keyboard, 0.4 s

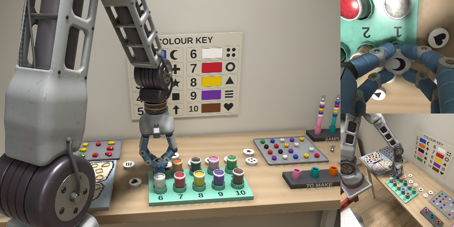R -44 472 776, 2 100 -1, -100 1 -7, 5, tips 20 -9 145, 18 13 145, -18 14 145, -18 -12 145. Camera 537, -1 39 92, 100 3 0

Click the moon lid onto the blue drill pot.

> a1 f14 s1 x5
